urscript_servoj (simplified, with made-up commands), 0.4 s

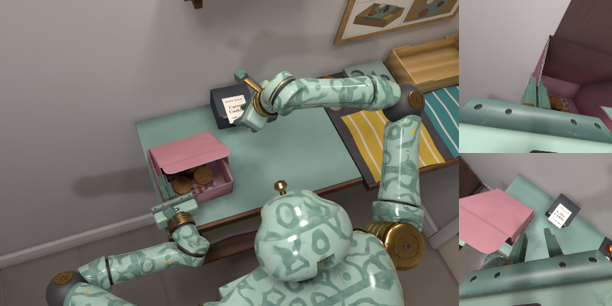R joints 130 35 -87 109 122 -100 63, 545 -98 265, 47 16 -87, 63 -75 20, 35. L joints 80 41 -100 136 11 -117 136, 533 131 109, 100 -3 -5, -3 -100 4, 1. Torso joints 208. Base. Camera 2 253 1145, 44 -27 -86, -44 -90 5
right: servoj([2.2735, 0.6179, -1.5227, 1.8964, 2.1224, -1.7419, 1.1053])
right: rq_move(174)
left: servoj([1.3881, 0.7195, -1.7372, 2.3691, 0.1852, -2.0395, 2.3651])
left: rq_move(252)
set_torso([0.208])
set_base([0.000, 0.000, 0.0000])

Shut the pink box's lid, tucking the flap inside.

right: servoj([2.2449, 0.3059, -1.5039, 1.5217, 2.3535, -1.8973, 0.7380])
right: rq_move(113)
left: servoj([1.3892, 0.7206, -1.7359, 2.3692, 0.1887, -2.0355, 2.3655])
left: rq_move(255)
set_base([0.000, 0.000, -0.0004])
